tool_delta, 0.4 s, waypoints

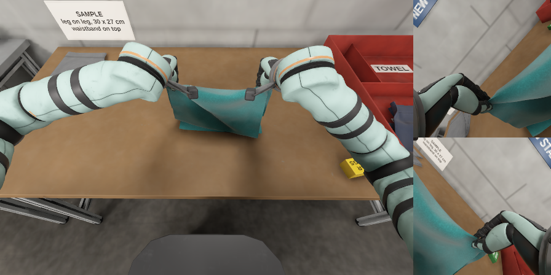R 141 332 380, 0 96 28, -2 -28 96, 0, tips 13 28 105, 18 41 105, 3 41 105. L -86 329 384, 0 96 29, -3 29 -96, 0, tips 13 -29 105, 18 -41 105, 4 -43 106. Base. Head 0 49. Camera 1342, 0 84 55, 100 0 0

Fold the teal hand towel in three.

R499546471499500500499t506542475i495472482m501487491 L498456472501500500500t506457474i496526483m501515491 B500499500 E501500
